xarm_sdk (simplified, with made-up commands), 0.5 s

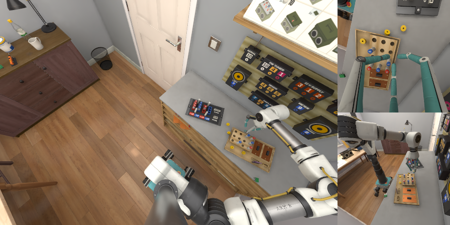R 617 -224 121, 1 0 -100, 99 -15 1, 27, tips 0 -20 199, 17 10 199, -17 10 200. Base. Camera 50 31 1045, 31 26 -92, 63 -77 0
arm.set_servo_cartesian([617.4, -223.6, 120.8, 179.2, -0.3, 81.1])
arm.set_gripper_position(129)
arm.move_thumb(0.0, -19.7, 199.2)
arm.move_index(17.1, 9.9, 199.4)
arm.move_middle(-16.8, 10.2, 199.8)
base.move(0.0, 0.0, 0.0)

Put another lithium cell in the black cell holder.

arm.set_servo_cartesian([619.1, -310.6, 93.1, 179.9, 0.0, 75.6])
arm.move_thumb(0.0, -19.8, 199.2)
arm.move_index(17.2, 9.8, 199.4)
arm.move_middle(-16.3, 9.9, 199.7)
base.move(-0.1, -0.2, 0.0)
